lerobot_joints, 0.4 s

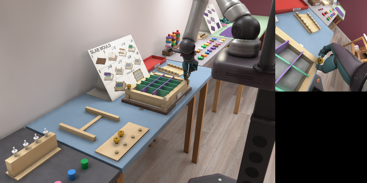R joints 33 54 26 130 72 -57 -8, 358 -146 947, 1 0 -100, 11 -99 0, 32, tips 15 23 124, 24 70 125, 7 71 125, -10 40 66, -22 40 59. Torso joints 860. Base. Camera -125 1206 1524, 46 -77 -44, -86 -52 1
{"j1.pos": 33.2, "j2.pos": 53.9, "j3.pos": 25.8, "j4.pos": 130.1, "j5.pos": 71.9, "j6.pos": -56.7, "j7.pos": -8.0, "grip.pos": 34, "thumb_x.pos": 14.9, "thumb_y.pos": 23.1, "thumb_z.pos": 124.5, "index_x.pos": 23.6, "index_y.pos": 70.1, "index_z.pos": 125.5, "middle_x.pos": 6.6, "middle_y.pos": 70.8, "middle_z.pos": 125.0, "ring_x.pos": -9.8, "ring_y.pos": 40.1, "ring_z.pos": 65.8, "little_x.pos": -21.6, "little_y.pos": 39.6, "little_z.pos": 59.2, "t1.pos": 860.1, "forward.pos": 0.0, "left.pos": 0.0, "turn_left.pos": 0.0}

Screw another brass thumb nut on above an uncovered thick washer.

{"j1.pos": 50.9, "j2.pos": 53.7, "j3.pos": 21.1, "j4.pos": 138.9, "j5.pos": 11.6, "j6.pos": -48.6, "j7.pos": -23.3, "grip.pos": 34, "thumb_x.pos": 15.1, "thumb_y.pos": 23.0, "thumb_z.pos": 124.5, "index_x.pos": 23.6, "index_y.pos": 70.2, "index_z.pos": 125.4, "middle_x.pos": 6.6, "middle_y.pos": 70.7, "middle_z.pos": 125.1, "ring_x.pos": -9.8, "ring_y.pos": 40.1, "ring_z.pos": 65.0, "little_x.pos": -21.4, "little_y.pos": 39.6, "little_z.pos": 59.3, "t1.pos": 860.1, "forward.pos": -0.1, "left.pos": -0.1, "turn_left.pos": 0.0}
